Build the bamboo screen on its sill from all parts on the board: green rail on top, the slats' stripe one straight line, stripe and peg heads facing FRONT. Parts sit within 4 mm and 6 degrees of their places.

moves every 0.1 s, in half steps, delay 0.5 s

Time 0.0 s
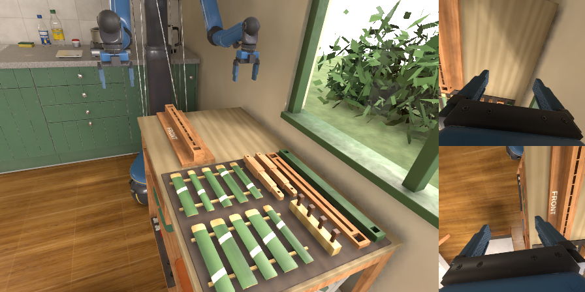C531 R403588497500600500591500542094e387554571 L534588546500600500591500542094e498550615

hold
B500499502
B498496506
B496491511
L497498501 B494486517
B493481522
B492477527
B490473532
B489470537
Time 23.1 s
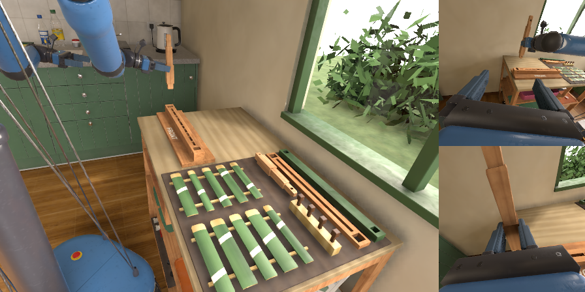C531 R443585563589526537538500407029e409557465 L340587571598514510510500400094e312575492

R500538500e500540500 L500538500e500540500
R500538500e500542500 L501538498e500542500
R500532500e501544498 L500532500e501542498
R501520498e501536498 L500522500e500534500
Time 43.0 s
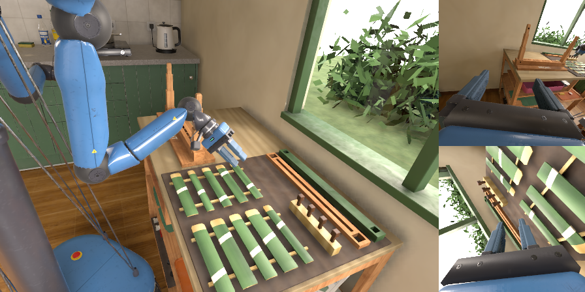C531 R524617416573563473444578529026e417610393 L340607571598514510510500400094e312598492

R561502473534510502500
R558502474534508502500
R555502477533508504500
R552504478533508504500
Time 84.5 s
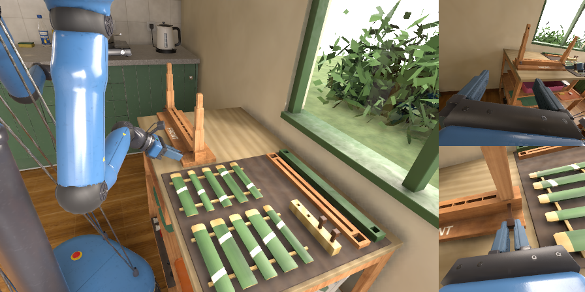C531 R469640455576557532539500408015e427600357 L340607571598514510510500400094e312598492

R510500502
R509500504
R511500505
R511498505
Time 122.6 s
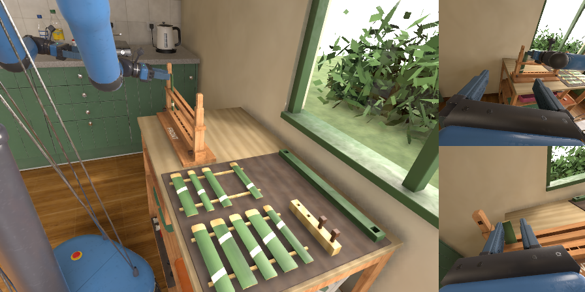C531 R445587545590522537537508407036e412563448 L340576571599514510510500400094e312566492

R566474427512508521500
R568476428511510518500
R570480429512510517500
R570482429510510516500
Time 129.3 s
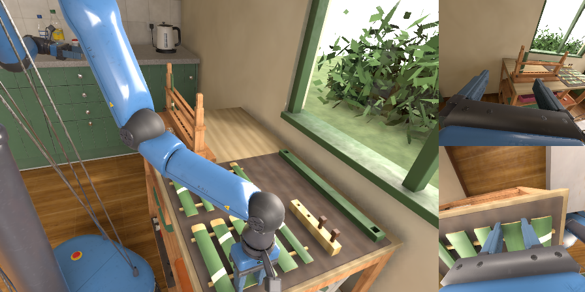C531 R523646335500600500407500462040e458571378 L340576571598514510510500400094e312566492

R502484501
R502472510498496499500
R505460522495492498500
R510454542492488499500
R513450559488486497500
R517450574487484494500
R520450582487484494500
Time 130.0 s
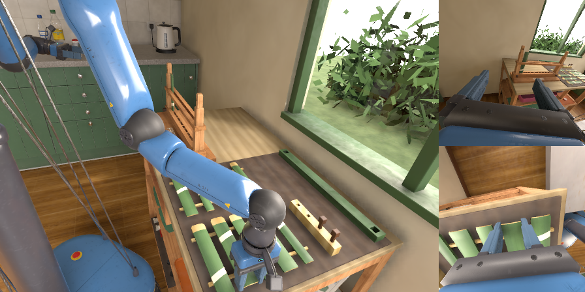C531 R523644335500600500407500462040e457571378 L340576571598514510510500400094e312566492

R521452584488484492500
R523454585489484491500
R522454587491486491500
R518456590492488490500
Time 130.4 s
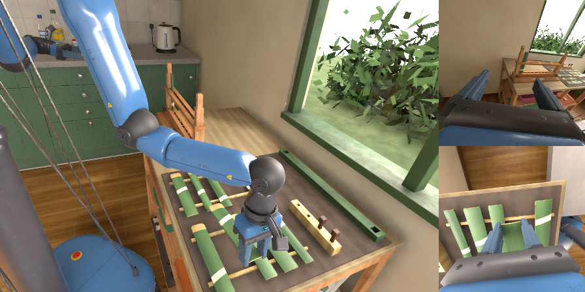C531 R526633346503600492412499453040e453574384 L340576571598514510510500400094e312566492

R518458590492488488500
R518458592494488489500
R517460593494490489500
R515462593494490489500
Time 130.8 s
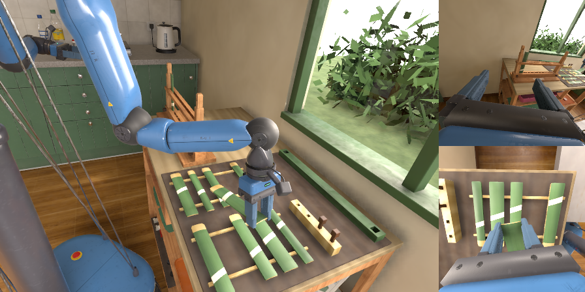C531 R530622365511598483418499443040e448576393 L340576571598514510510500400094e312566492

R511464595495490487500
R509464596496490485500
R505464595496490485500
R503464594496490485500
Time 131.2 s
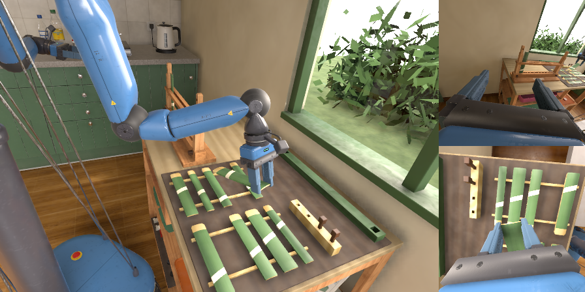C531 R534613385521595478424502436040e445577398 L340576571598514510510500400094e312566492

R499466594495490482500
R495466597495492482500
R493466598497492483500
R489466596498490481500
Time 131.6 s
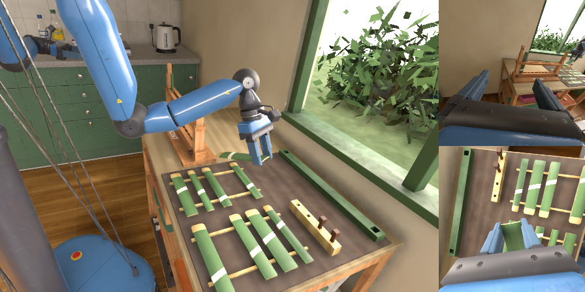C531 R537605407533591476429507430040e444577402 L340576571598514510510500400094e312566492

R485466594496490480500
R482464593496490480500
R478464591497490479500
R474462591497488477500
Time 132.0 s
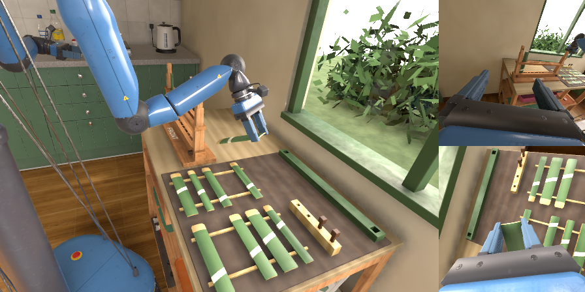C531 R536597428547585475435513425040e443577407 L340576571598514510510500400094e312566492

R467462591497488477500
R464462589497488477500
R461460586497488477500
R457458584497486477500
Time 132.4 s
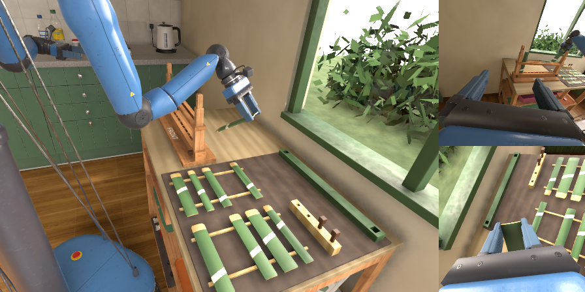C531 R533589449561576476444520420040e443576413 L340576571598514510510500400094e312566492

R452458581496486474500
R448458580496486474500
R443458577496484474500
R440460574496484474500
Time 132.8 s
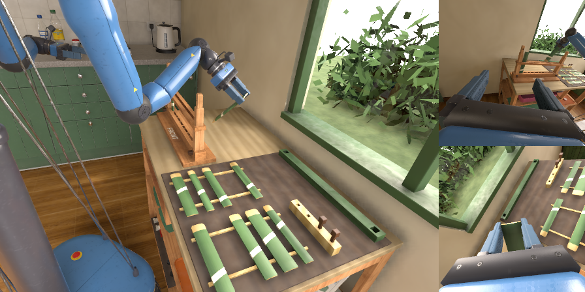C531 R525580470576563481456527415040e440576419 L340576571598514510510500400094e312566492

R438460573496482476500
R435458571496482476500
R430462567494482475500
R428464566494480475500
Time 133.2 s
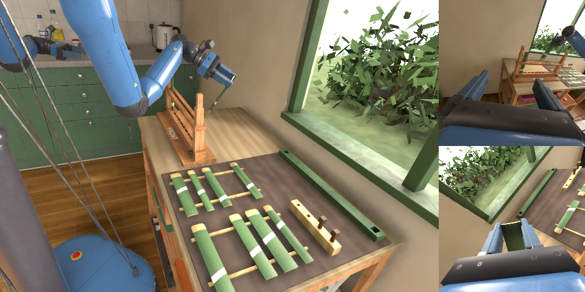C531 R514571488588546488471532410040e437575425 L340576571598514510510500400094e312566492

R424466564493480477500
R422468565492480479500
R421474563490478478500
R418480564489478480500
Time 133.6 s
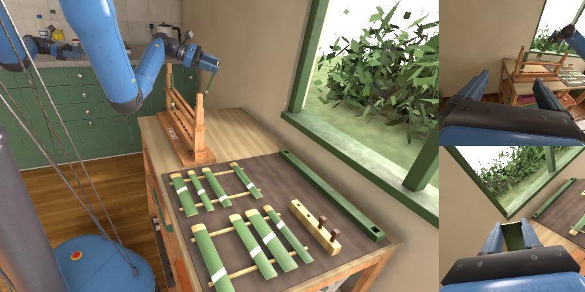C531 R499562504596528499489532406040e432573430 L340576571598514510510500400094e312566492

R416488563486478483500
R418494564484476486500
R424502560485476489500
R435508552484480491500
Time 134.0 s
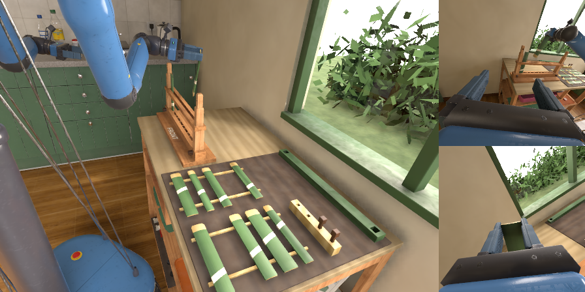C531 R482555519599511513509527404040e426572435 L340576571598514510510500400094e312566492

R454510538487486494500
R474508523492490499500
R489504510
R497500503500498500500
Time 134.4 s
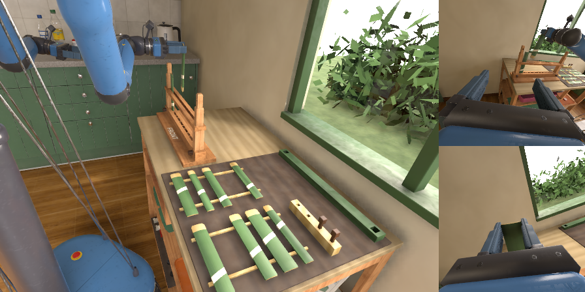C531 R464553533596501529529514405040e420570438 L340576571598514510510500400094e312566492

hold
hold
R501506498
R500512500
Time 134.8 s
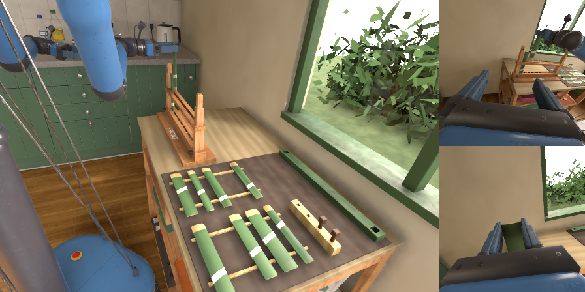C531 R455555541592500538538505408040e417568441 L340576571598514510510500400094e312566492

R500518500
R498524499
R498536499
R499546502
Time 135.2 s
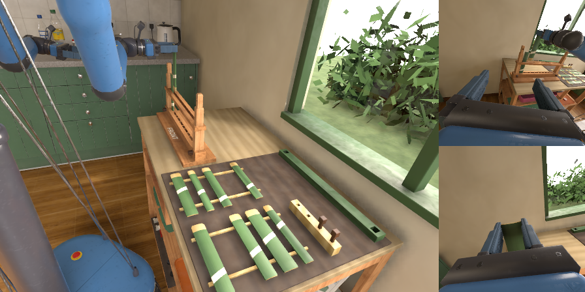C531 R454555541592500539539505408040e417568441 L340576571598514510510500400094e312566492

R500558504
R500566504
R499566502
R499562502
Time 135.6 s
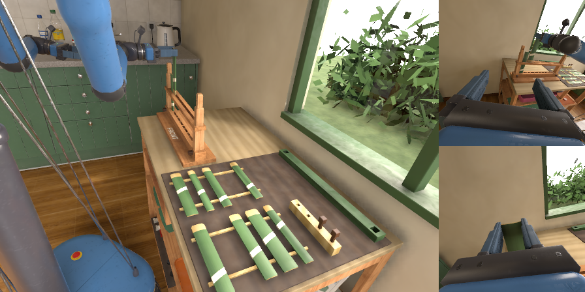C531 R454560541592500539539505408040e417569441 L340576571598514510510500400094e312566492

R499550502
R500536500
R498528499
R498524499
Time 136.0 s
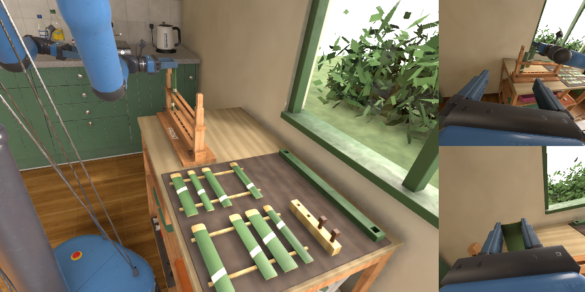C531 R454573542592500539539505408040e417568441 L340576571598514510510500400094e312566492

R499524502
R499524502
R500518500
R500512500
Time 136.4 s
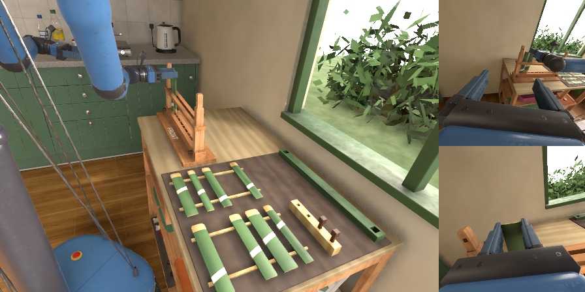C531 R454584542592500539539505408040e416567443 L340576571598514510510500400094e312566492

R500506500
hold
hold
R500500500500500500510
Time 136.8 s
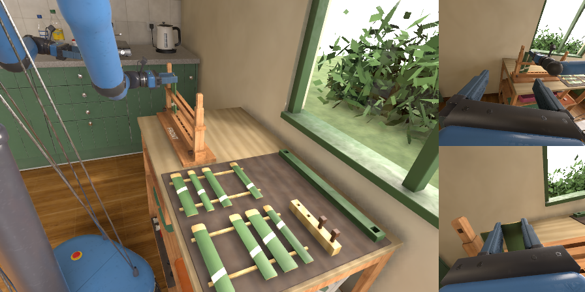C531 R454589542592500539539505408040e416566445 L340576571598514510510500400094e312566492

R500500500500500500504
hold
hold
hold
R501498498
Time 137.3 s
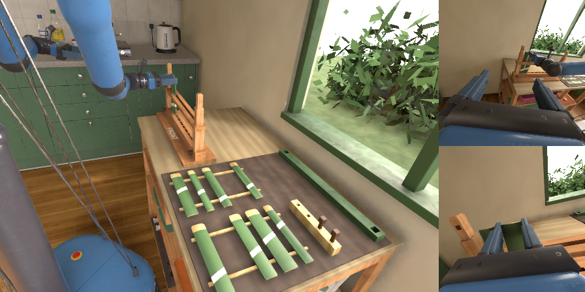C531 R454590542592500539539505408040e416566445 L340576571598514510510500400094e312566492

hold
hold
hold
hold
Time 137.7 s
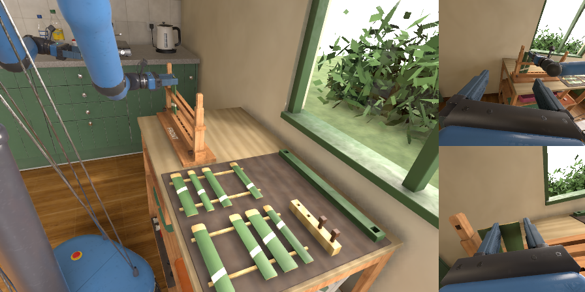C531 R454590543592500539539505408043e416566445 L340576571598514510510500400094e312566492

hold
hold
hold
hold
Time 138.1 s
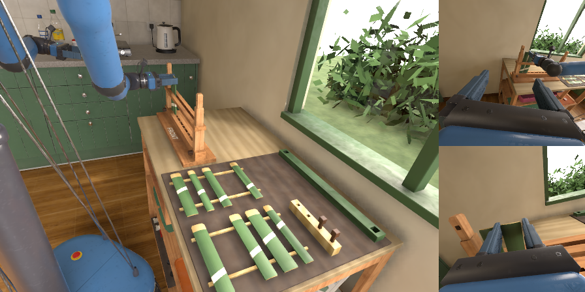C531 R454590542592500539539505408044e416566445 L340576571598514510510500400094e312566492

hold
hold
R496498498
R489498495
R483496490503500499500
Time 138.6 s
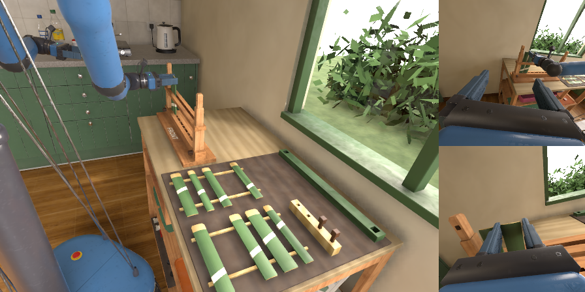C531 R454590542592500539539505408044e416566445 L340576571598514510510500400094e312566492

R481490485507500499500
R485482475515500496500
R490478469522502495500
R505474460529504494500
R523468455531506494500
R542472451531512499500
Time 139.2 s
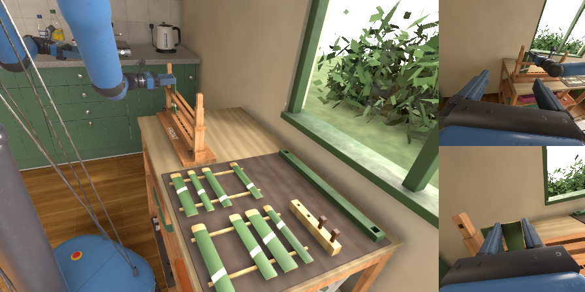C531 R452590541592499539539506408044e415566444 L340576571598514510510500400094e312566492

R559476448527516504500
R574484448520520509500
R588494448513524515500
R590502451506526520500
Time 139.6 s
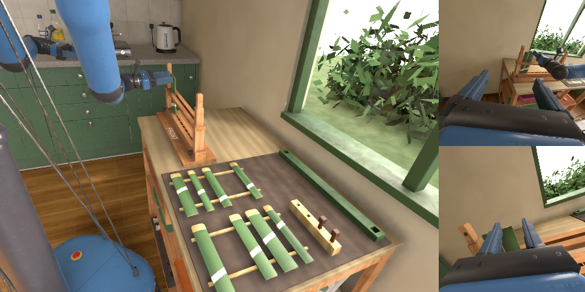C531 R450585535592490537538519410044e415569439 L340576571599514510510500400094e312566492

R591508454502526525500
R590512457499524526500
R588516457496522529500
R583516457495520531500
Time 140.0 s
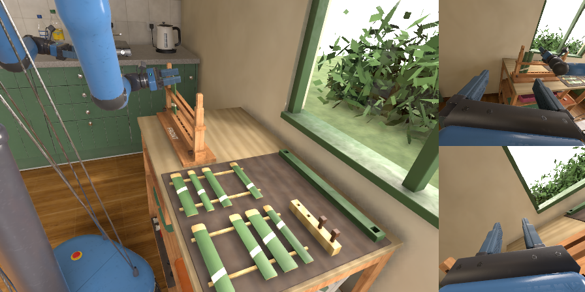C531 R462580523596487524527538412044e420573432 L340576571599514510510500400094e312566492

R582516456495520531500
R581518453497518531500
R580518451498516532500
R580516446498514532500
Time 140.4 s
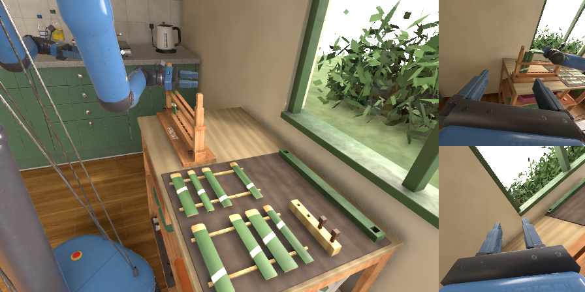C531 R483582513600504504502543410044e425573431 L340576571599514510510500400094e312566492

R581514442501512531500
R579514437502512529500
R575510433503512528500
R570508429505510527500
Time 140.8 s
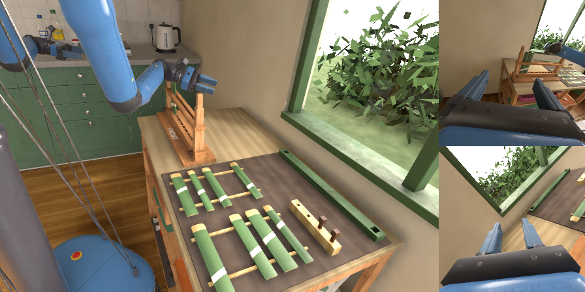C531 R502586503596527489479537410044e431573431 L340576571599514510510500400094e312566492

R565508424507512523500
R562508418505512518500
R556506416504514515500
R551506411505516513500
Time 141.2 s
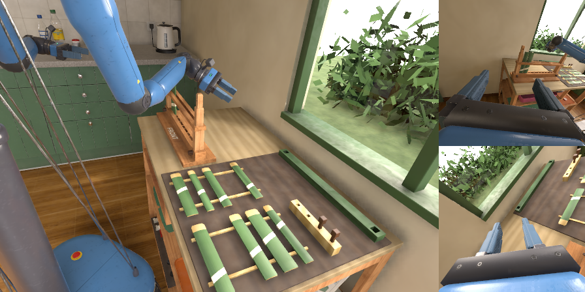C531 R520589490585549480462530413044e439573429 L340576571599514510510500400094e312566492

R548506410506516511500
R541510405504518511500
R536512402503520508493
R531514402501520507500
